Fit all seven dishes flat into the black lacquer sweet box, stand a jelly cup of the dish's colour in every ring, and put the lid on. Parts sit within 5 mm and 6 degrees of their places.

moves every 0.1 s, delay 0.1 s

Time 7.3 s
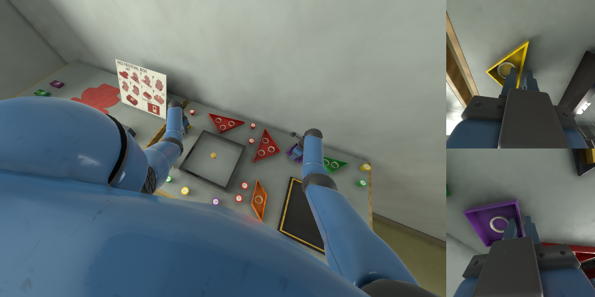C561 R609710353500600499425499434022e580625283 L433710401500600500584500446022e446633324

hold
hold
hold
L500499500
R500496500 L500493500
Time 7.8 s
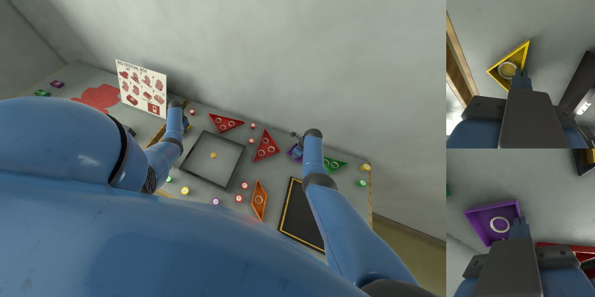C561 R609710353500600500425500434002e580625284 L433710401500600500584500446002e446633324

R501493499 L501485499
R503490493 L507478495
R507489484 L515475490499499500500
R513489472 L528474482499498500500
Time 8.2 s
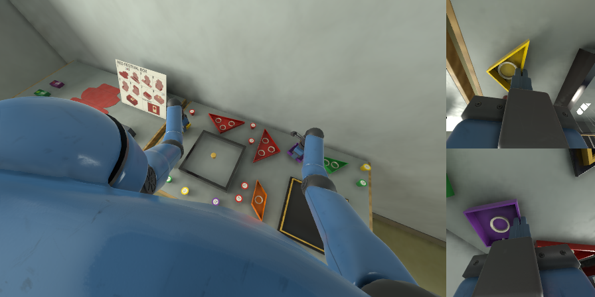C561 R610708352500600500425499434002e580627281 L435705400500600501584500446002e447635321

R518489462 L540475475500497500500
R522490453 L549479470500496500500
R524491449 L554483467500496500500
R525492448 L555487466499496499500
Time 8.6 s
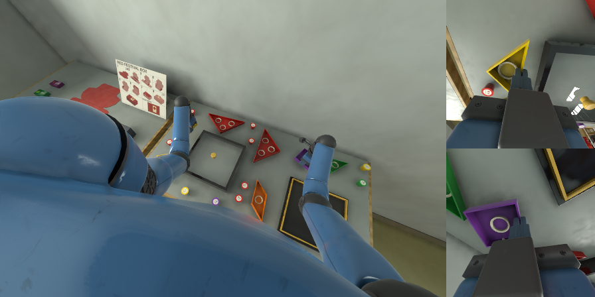C561 R617703336500600500425500434002e579638267 L451694391499600501586501450002e454642310

R525493448 L555489466499496499500
R525494448 L555492466499496500500
R525496448 L556495466500496500500
R525497448 L556496466500496499500
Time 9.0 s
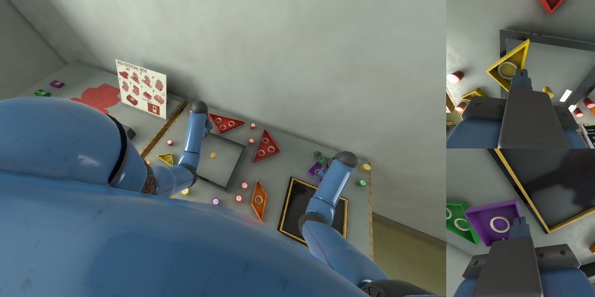C561 R628700314499600500425500434002e578645252 L475689376499600500589501455002e462647299

R524498449 L556498466499496499500
R520499456 L555500466499496499500
R516499466 L555502467500495500500
R510499479 L556505467500495500500
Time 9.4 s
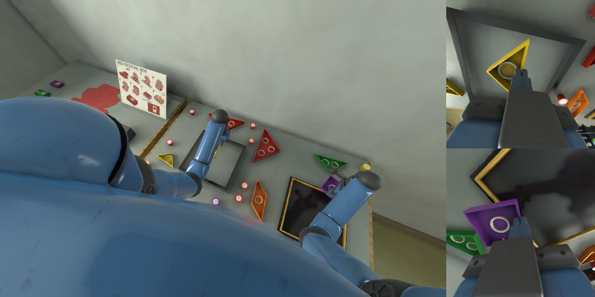C561 R638699292499600500425500434002e577648242 L499688361500600500592500461002e467649291

R505500490 L556507467500496499500
R502501496 L556509467500496499500
R501500499 L556509467499496499500
L556510466499496499500
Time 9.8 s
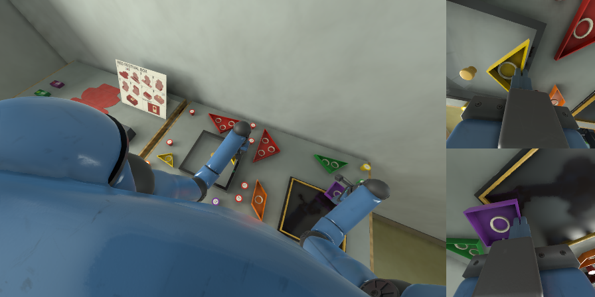C561 R641699286500600500425499434002e577649240 L523690346499600501594501467002e473649287

L556510466500496499500
L556510467500496499500
L556510466500495500500
L556509466500495500500
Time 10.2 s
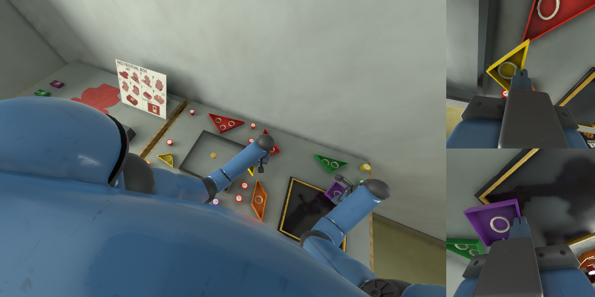C561 R641699286500600499425499434002e577649240 L547695332500600500596500473002e483647286

L557508466500496499500
L556507466500496499500
L555506467500496499500
L547505472500497499500
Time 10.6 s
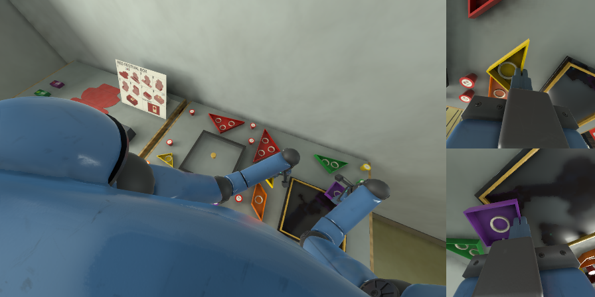C561 R641699286500600499425499434002e577649240 L572698317499600501598501479002e498641285

L537504477499497499500
L524504486
L512502493
L504501497
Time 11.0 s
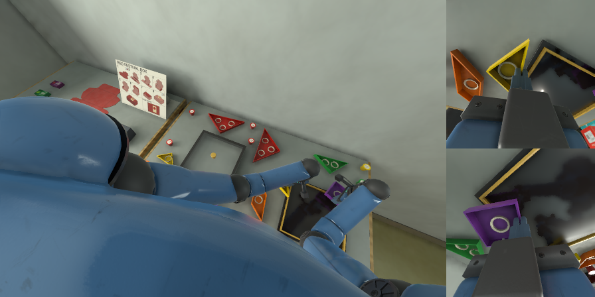C561 R641699286500600500425499434002e577649240 L588701308500600500599500483002e512632285

hold
hold
hold
B500497497
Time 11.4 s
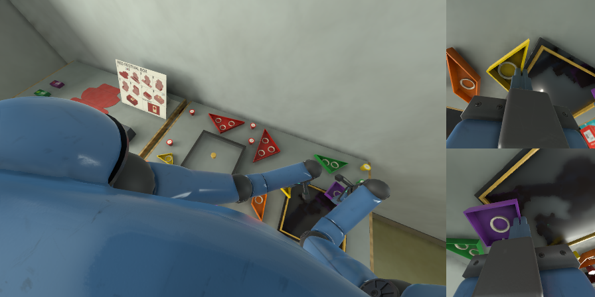C561 R642699286500600500425499434002e577649240 L589701307500600500599500483002e513631284

B501488486
B500476472
R503501498501500500500 L503500499501500501500 B500465459
B499458451
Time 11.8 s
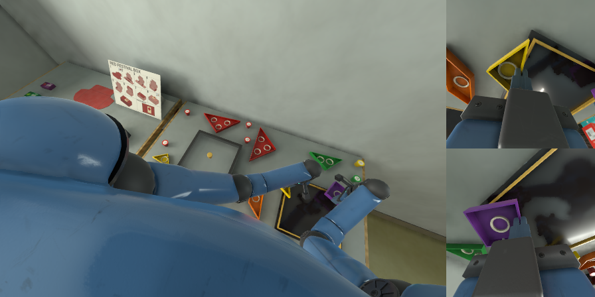C561 R643698285500600499425500434002e580649238 L590701306501600499599499483002e516631283

R504502497 B499455447
B498457449
B499463455
B499473466
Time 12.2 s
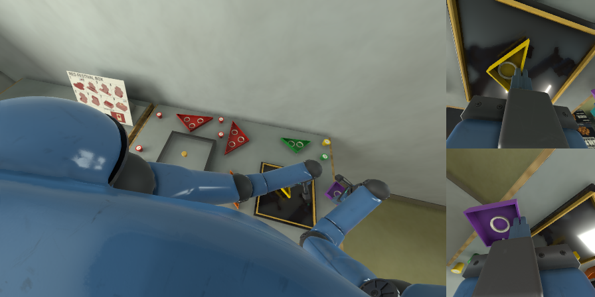C561 R640700286499600500425500434002e575649240 L588701307499600500599501483002e511631285

B500485480
hold
hold
hold
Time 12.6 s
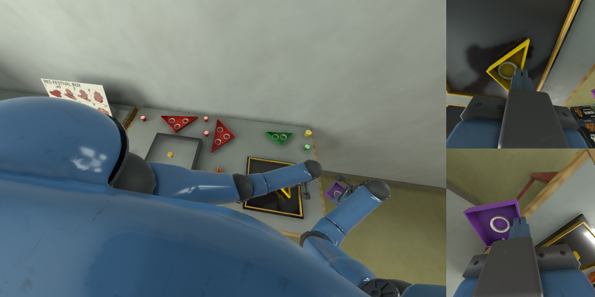C561 R641699286499600500425500434002e576649240 L588701307499600501599501483002e512631285

hold
hold
hold
hold
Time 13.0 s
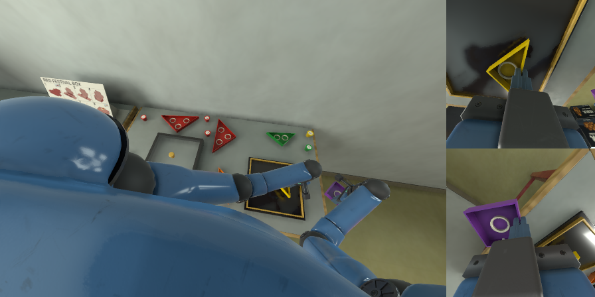C561 R642699286500600500425500434002e577649239 L589701307500600500599500483002e514631284

hold
hold
hold
hold
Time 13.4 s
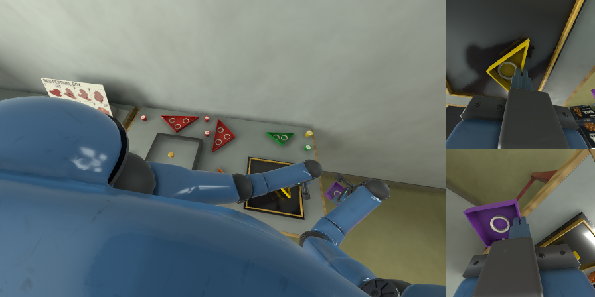C561 R641699286500600500425500434002e577649239 L589701307500600500599500483002e513631284

hold
hold
hold
L499504500
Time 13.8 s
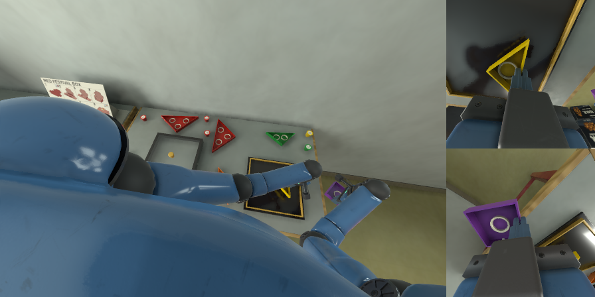C561 R641699286500600500425500434002e577649240 L589701307500600500599500483002e513631284

L499508500
L500510500
L500511499
L500510499
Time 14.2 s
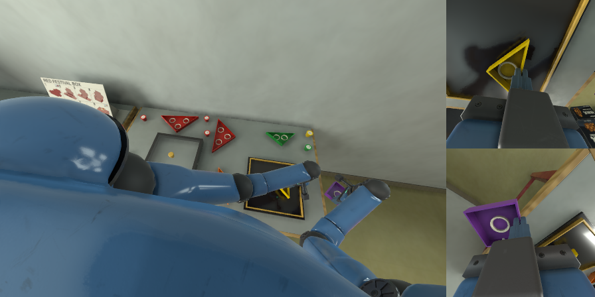C561 R641699286500600500425500434002e577649239 L589704307500600500599500483002e514630284

L500508500
L500505500
L500502500
hold
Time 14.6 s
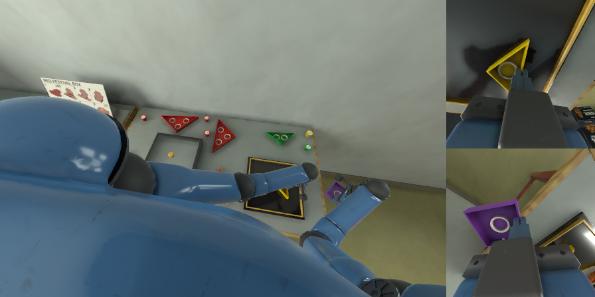C561 R641699286500600500425500434002e577649239 L589708307500600500599500483002e515629285

hold
L500500500500499500514
hold
hold
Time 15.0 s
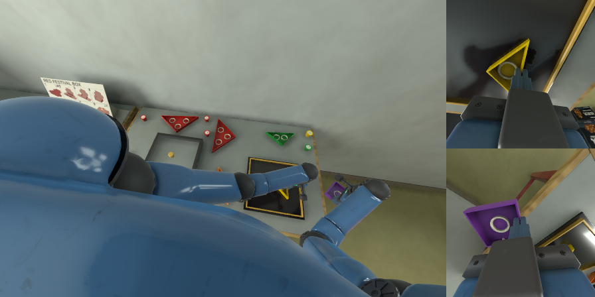C561 R641699286500600500425500434002e577649239 L589708307500600500599500484002e515629285

hold
L499498500
L499490500
R498499500 L498483500500501500505
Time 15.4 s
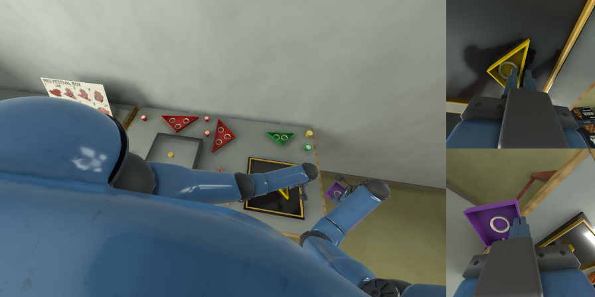C561 R641699286500600500425500434002e577649239 L589707307500600500599500484016e515629285

R492499503 L492483504
R483499507 L484485510501502500500
R470498514500501500500 L470488519501503500500
R457498520500502500500 L458490526502505499500
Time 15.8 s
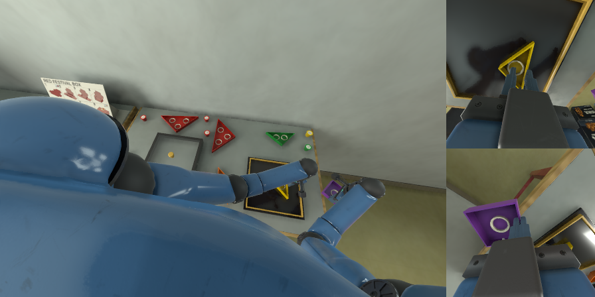C561 R636699288500600500425500434002e574649239 L584700310500600501598500482021e509634284

R447498525500502500500 L448493532502506499500
R442498526500502500500 L443495535502506500500
R440499527501502500500 L442497536503506500500
R441500527501502501500 L442498536503507500500
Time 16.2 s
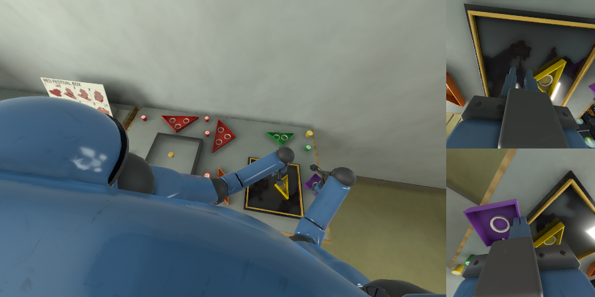C561 R613698299501600500423500437002e566651237 L561697324502600504596499473021e492644285

R441501527500502501500 L442499536503507500500
R441501527500502501500 L442500537503507500500
R441501527501503501500 L442500537503507499500
R442502527 L442500537503506499500
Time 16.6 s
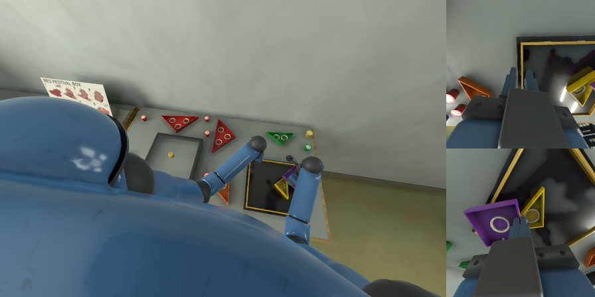C561 R587698311501600500421500439002e560652236 L536697340504600508593499463021e476650283

R450503523500502501500 L442501536503506500500
R461502518 L442501536503507500500
R476502512 L443501537503507499500
R488502506 L442501537503506499500
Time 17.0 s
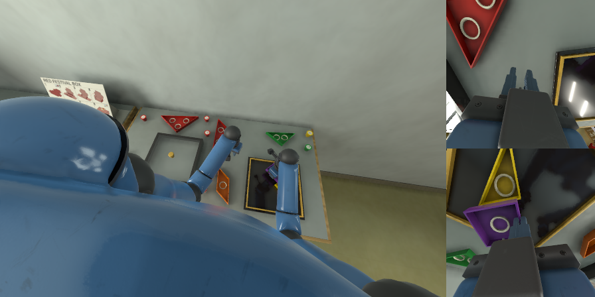C561 R567700320500600500419500441002e557651241 L511697355506599511589499454021e466651282

R496501502 L442500537503506499500
L443500537503507500500
L443500537503507499500
L442501537502507499500
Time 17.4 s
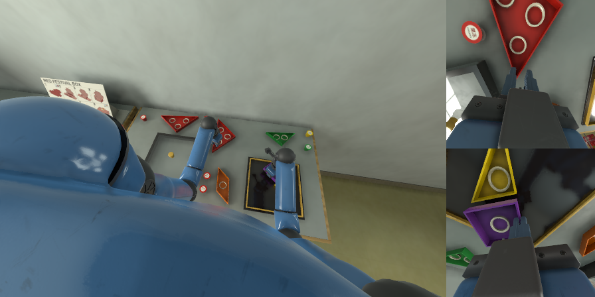C561 R565700321499600500419500441002e556651242 L485697371510599514584499445021e461651285

L442501537502506499500
L442502537503506499500
R500500500 L442502537503507499500
L442503537502507499500
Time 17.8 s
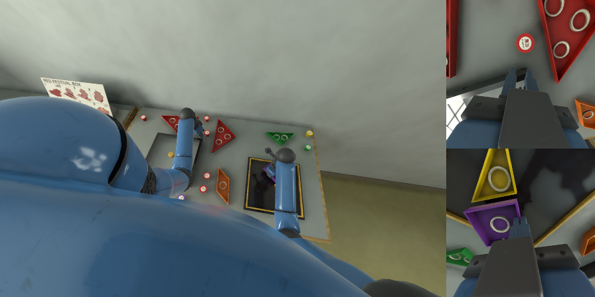C561 R565700321499600500419500441002e556651242 L460698387514598516578499437021e456648296

L442504537502506499500
L444505536503506499500
L451505530503505499500
L462506523502504499500
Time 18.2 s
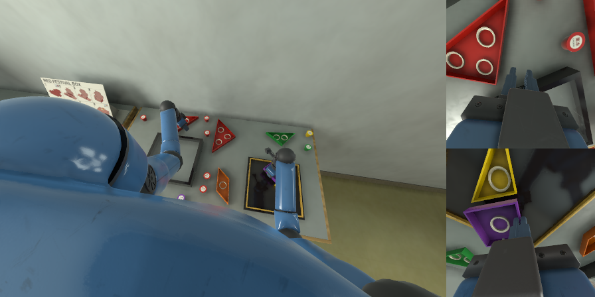C561 R565700321499600500419500441002e557651242 L435700402518597517571499430021e446640313

L477505515501503500500
L488503508
hold
hold
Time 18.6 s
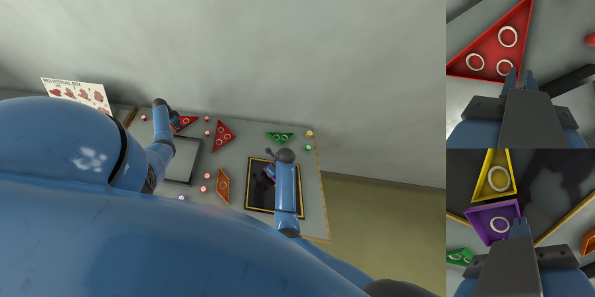C561 R565700321500600500419500441002e557651242 L426702408519597517569500427021e439633322

L500500500
L500500500
hold
hold
R500502500500501499500 L501502500
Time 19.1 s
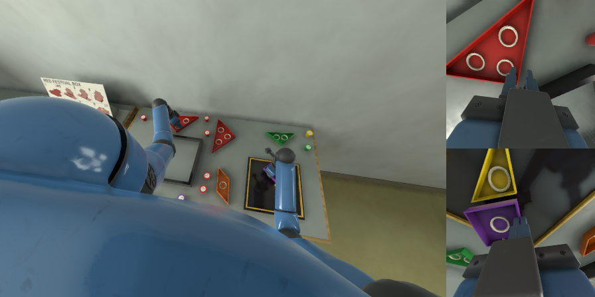C561 R565700321500600500419500441002e557651242 L426702408519597518569500427021e439633322

R501505500 L501504501
R501506500 L501506502
R500506499 L501507501
R500506498 L501508501
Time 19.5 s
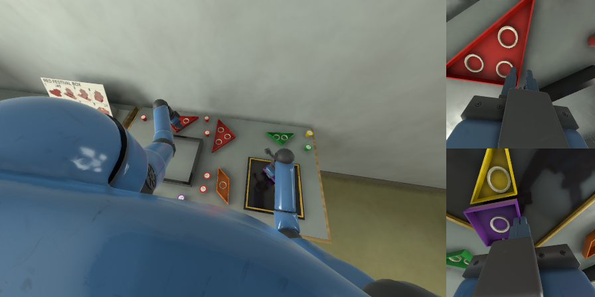C561 R565703321500600500419500442002e556651242 L427704408519597518569500427021e439632323

R501506497 L500508500
R501506498 L500507500
R500506499 L500507500
R500506499 L500506500
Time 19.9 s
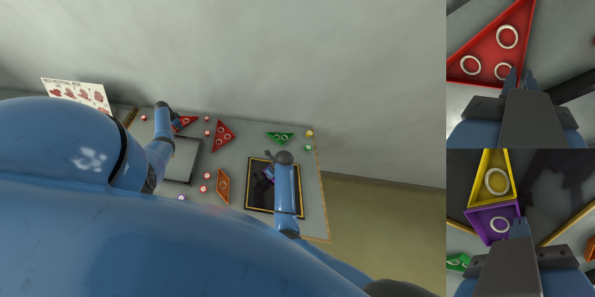C561 R566705320500600500419500442002e556651241 L427708409519597518569500427021e439631324

R500506499 L500504500
R500504500
R500502500
R500501500 L500500500
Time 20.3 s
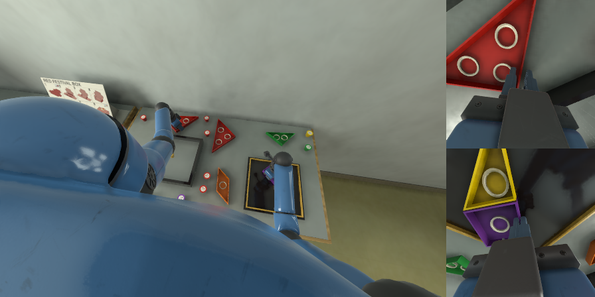C561 R566708320500600500419500442002e556651240 L427709409519597518569500427021e438631325

hold
hold
R500500500500500500514 L500500500500501500479
hold
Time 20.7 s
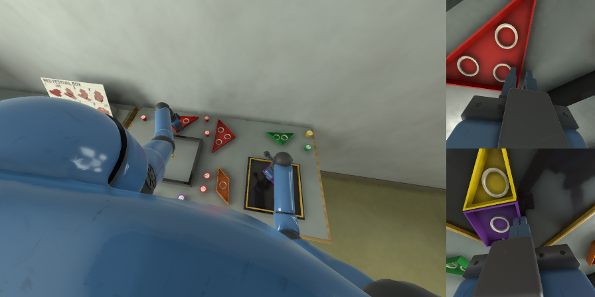C561 R566708320500600500419500442002e556651240 L427709409519597518569500427021e438630325

hold
hold
hold
hold
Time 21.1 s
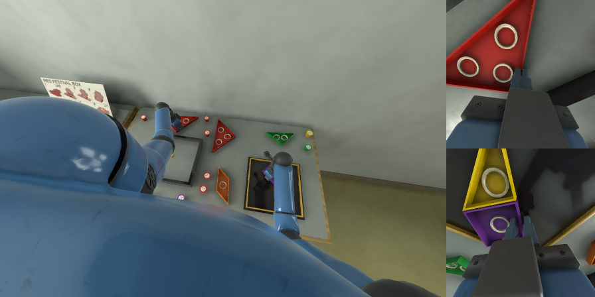C561 R566708320500600500419500442016e556651240 L427709409519597518568500427003e438630325

R500498500 L500498499
R500490500 L500490499
R501483499500500500505 L501481499
R509483497 L506475495501504500500
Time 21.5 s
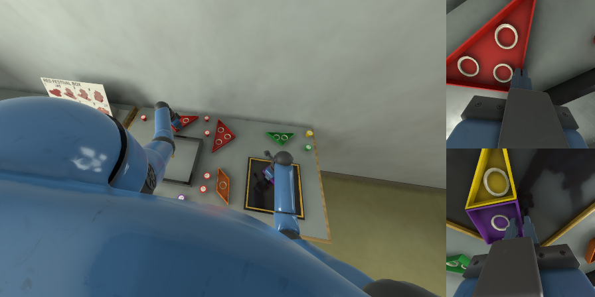C561 R566705320500600500419500442016e556651240 L427707408519597517568500427003e439631324

R519487495 L515473488501510500500
R534491491 L528475478500519500500
R549494488 L540479469500526500500
R560497485 L548484463500531500500
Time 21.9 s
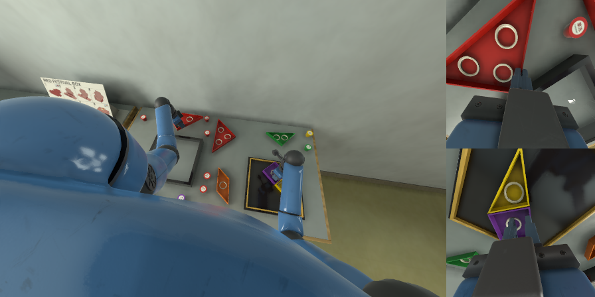C561 R577700317500600500419500442021e558651240 L436696401522597514552500414003e443637317

R565499484 L553488459500535499500
R567501484 L554493457500537499500
R566502484500500499500 L554496457500537500500
R557503486 L554499457500536500500
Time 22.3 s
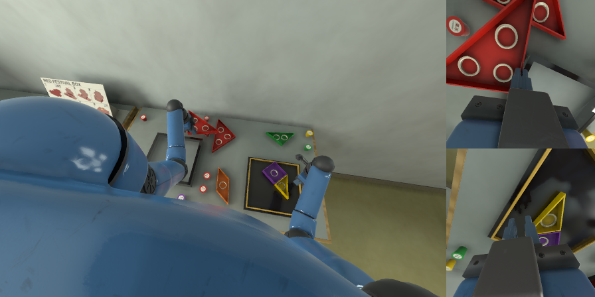C561 R605700310500600500418500442021e564651241 L458691384526597501502501400003e451645306

R545503490 L553501457500536499500
R528503494 L553502457500537499500
R513503497 L552503458501537500500
R505501499 L552504458501537500500
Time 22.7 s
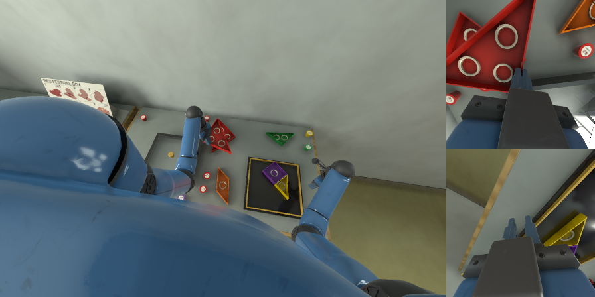C561 R622702306500600500419500442021e571649244 L481692365522597488449501414003e458649295

L552505458501537499500
L552505458501536499500
R500500500 L552505458500536499500
L552504458500536499500
